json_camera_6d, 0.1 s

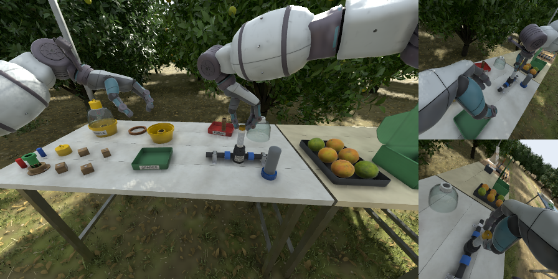R 133 -60 580, 1 86 51, 100 3 -7, 23, tips 19 36 153, 34 79 155, 9 79 154. L -249 -110 510, 58 81 7, -52 43 -74, 60, tips 21 -18 153, 34 -98 154, 9 -98 154. Base. Head -1 30. Camera 422, 0 -86 -51
{"right": {"position": [0.133, -0.060, 0.580], "rotation": [0.071, -0.507, 0.859, 0.997, 0.029, -0.065], "gripper": 0.023, "thumb": [0.019, 0.036, 0.153], "index": [0.034, 0.079, 0.155], "middle": [0.009, 0.079, 0.154]}, "left": {"position": [-0.249, -0.110, 0.510], "rotation": [0.633, -0.393, -0.667, -0.516, 0.428, -0.742], "gripper": 0.060, "thumb": [0.021, -0.018, 0.153], "index": [0.034, -0.098, 0.154], "middle": [0.009, -0.098, 0.154]}, "base": [0.000, 0.000, 0.000], "head": [-0.025, 0.530]}

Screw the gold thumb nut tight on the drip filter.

{"right": {"position": [0.134, -0.059, 0.578], "rotation": [-0.398, -0.467, 0.790, 0.918, -0.208, 0.339], "gripper": 0.033, "thumb": [0.020, 0.031, 0.153], "index": [0.034, 0.084, 0.155], "middle": [0.009, 0.085, 0.154]}, "left": {"position": [-0.248, -0.110, 0.509], "rotation": [0.634, -0.391, -0.667, -0.516, 0.428, -0.742], "gripper": 0.060, "thumb": [0.022, -0.017, 0.153], "index": [0.034, -0.098, 0.154], "middle": [0.009, -0.098, 0.154]}, "base": [0.000, 0.000, 0.000], "head": [-0.022, 0.529]}
